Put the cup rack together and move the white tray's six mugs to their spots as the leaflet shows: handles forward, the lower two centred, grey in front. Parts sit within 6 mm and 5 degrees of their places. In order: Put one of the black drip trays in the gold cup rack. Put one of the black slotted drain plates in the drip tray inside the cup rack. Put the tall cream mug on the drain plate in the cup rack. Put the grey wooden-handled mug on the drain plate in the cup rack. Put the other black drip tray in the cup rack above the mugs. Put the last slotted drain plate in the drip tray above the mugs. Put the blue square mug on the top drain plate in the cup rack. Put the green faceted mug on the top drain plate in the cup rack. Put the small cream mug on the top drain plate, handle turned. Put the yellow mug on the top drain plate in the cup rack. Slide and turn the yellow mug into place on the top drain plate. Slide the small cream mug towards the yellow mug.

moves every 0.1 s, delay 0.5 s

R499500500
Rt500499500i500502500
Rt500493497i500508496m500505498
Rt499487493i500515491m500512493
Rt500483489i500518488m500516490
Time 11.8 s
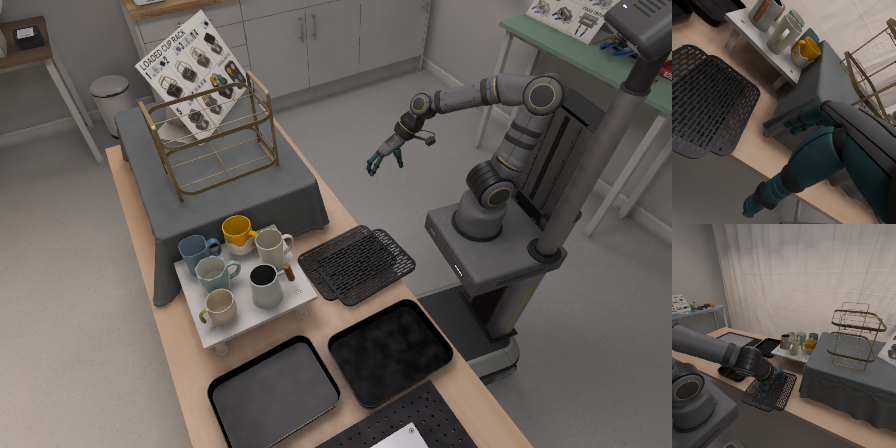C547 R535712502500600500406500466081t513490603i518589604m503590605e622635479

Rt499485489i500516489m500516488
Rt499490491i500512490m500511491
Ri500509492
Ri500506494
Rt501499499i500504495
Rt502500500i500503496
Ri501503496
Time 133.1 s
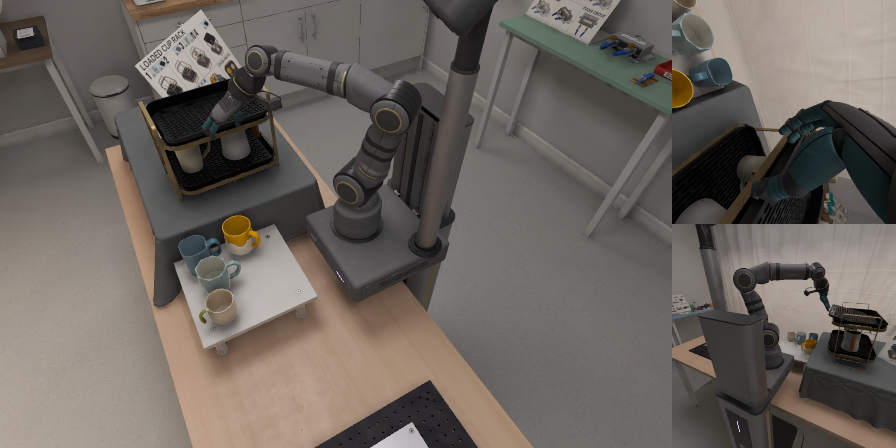C547 R428656474476588540422506438060t513503604i518575606m503575605e528620441

R497500503
hold
hold
hold
R504493492
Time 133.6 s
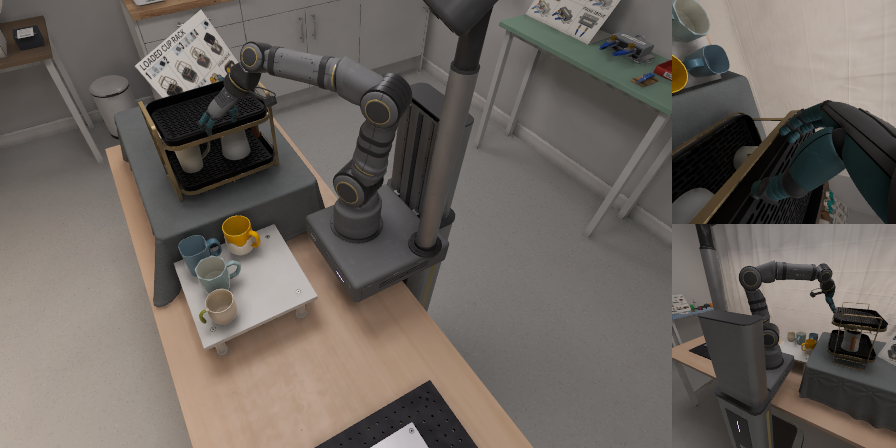C547 R424657481476588540422506438060t513503604i518575606m504575605e523618445

R508486484500501500500
R509483474500504498500e511505485
R504488468499509496500t500497500i500503500m500503500e506504484
R489505464497516493500t500492500i500509500m500508500e494501487
R475524463497523492500t500487499i500512499m500514500
R466539463497526494500t500484496i500515496m500517498
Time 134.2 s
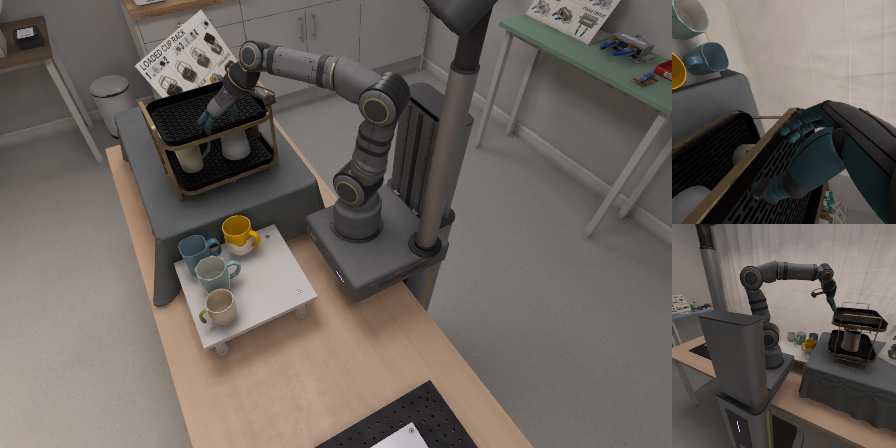C547 R424656480476588540422506438060t513503604i518575606m503575605e525618444

R465547462497527497500
R469551461498526501500
R473552460498524504500m500502499e472500495
R477551462498522506500t501499499e473502492
R481547464498520507500e474506481
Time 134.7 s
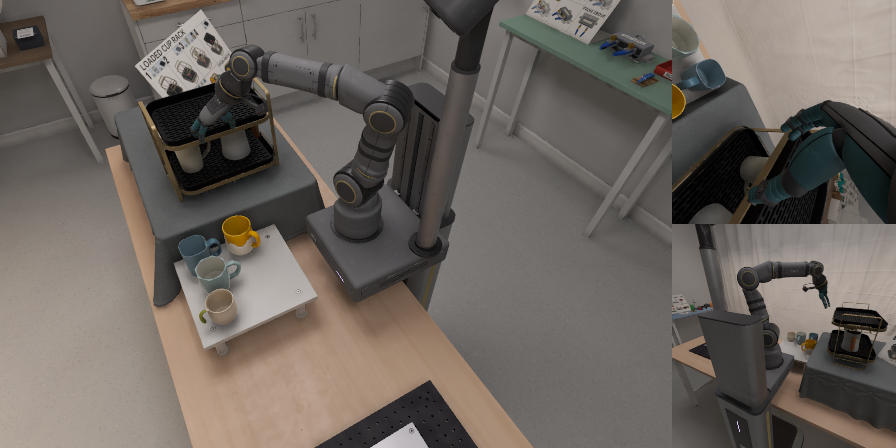C547 R423655466489591541412511453075t513496604i518584606m503583605e523619439

R483547464498520507500e476515462
R483551464498520506500
R484550468498519505500t499500500
R485543474498515504500
R488531482498511503500
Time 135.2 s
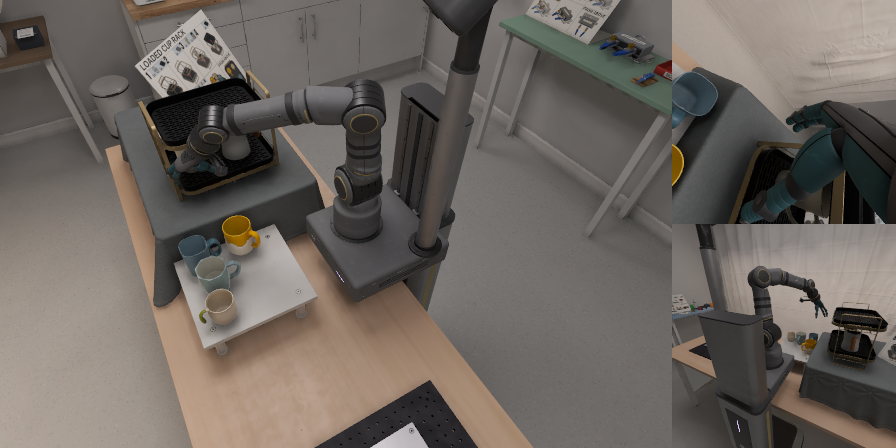C547 R410678449506592539401510491081t513485601i518594602m503595603e511618438

R491521489499507502500
R494512494499504501500
hold
hold
hold
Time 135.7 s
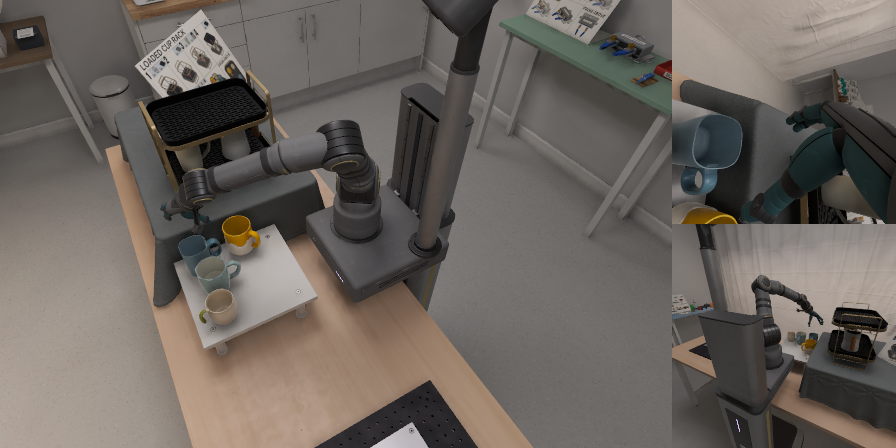C547 R403699433509593535402501521081t513485600i518594602m503595603e500629418

hold
hold
R500500501
R500500502
hold
hold
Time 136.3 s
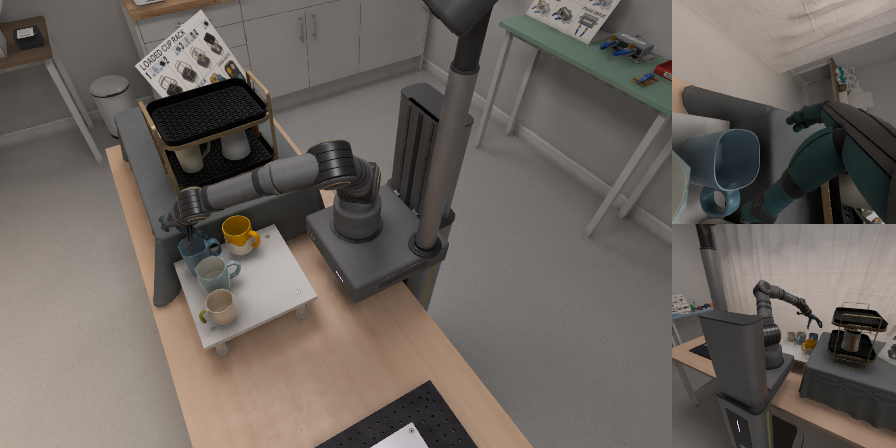C547 R401704430509594533404500527081t513485600i518594602m503595603e496633412

hold
R500509500
R500518500
R500527500
R499530500
R500529500
R500525501
R500520501
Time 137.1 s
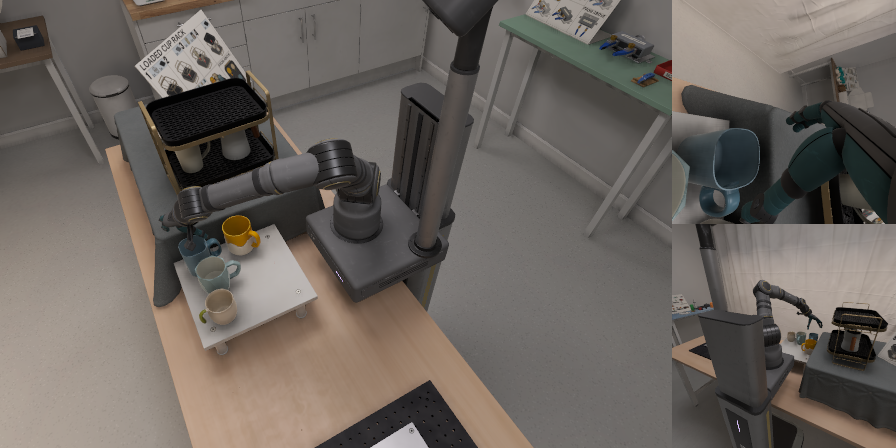C547 R401705430509594533404500527081t513485600i518594602m503595603e496634412

R500516501
hold
R499504501
hold
R499500500t500502501i500497502m500496502
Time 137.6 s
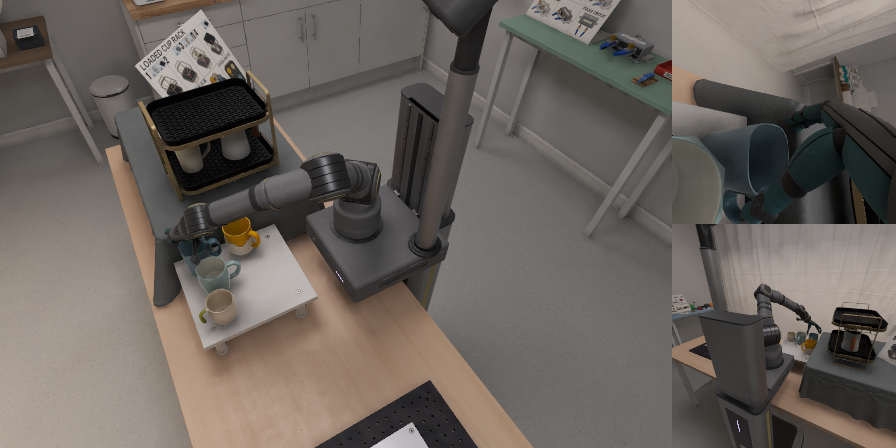C547 R401719430509594533404500527081t513485600i518594602m503595603e493639408

Rt500504503i500495503m500494503
Ri500494503m500494502
Rt500504502i500494502m500494501
Rt500506502i500495501m500495500
Rm500495500
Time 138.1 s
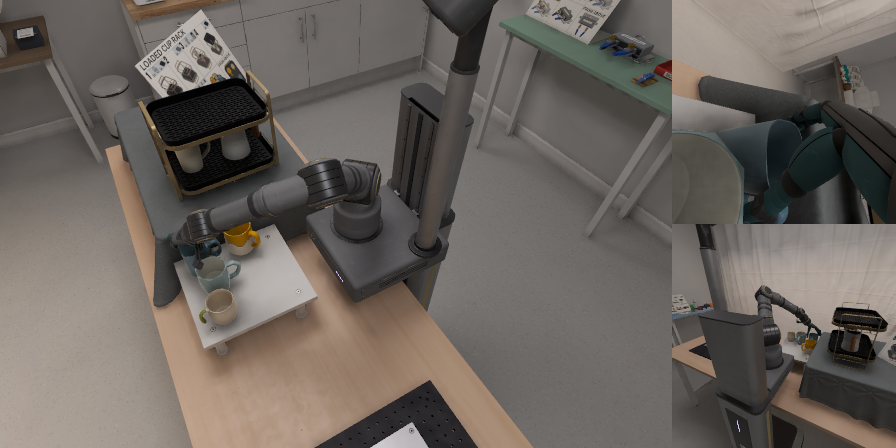C547 R401722430509594533404500527081t513485600i518594602m503595603e492641407

Ri500494500m500495500
Rt500499500i500494500m500495500
Rt500497499i500494500m500495500
Ri500500501m500495500
Rm500495500
Ri500499500m499500500
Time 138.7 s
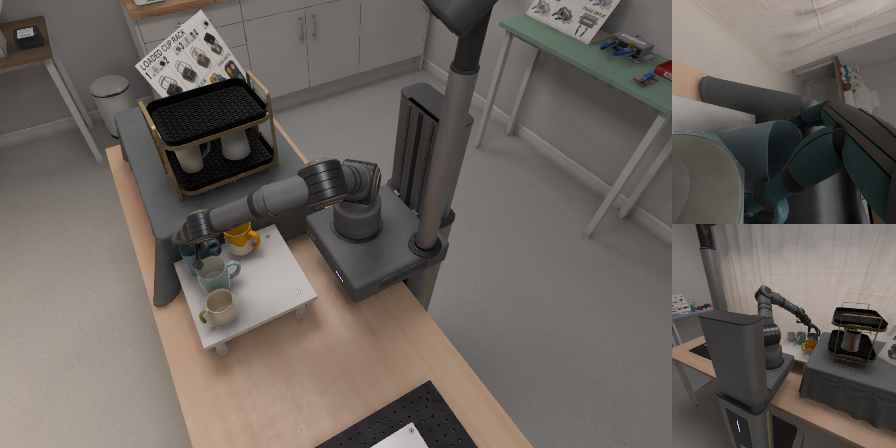C547 R401722430509594533404500527079t513492604i518583605m504583605e492641407

Rt500516504i499488501m500496500
Rt501532504i499478500m500491500
Rt501544501i499472498m501486499
Rt501540500i499471497m501485498
Rt501539499i499468496m501481497
hold
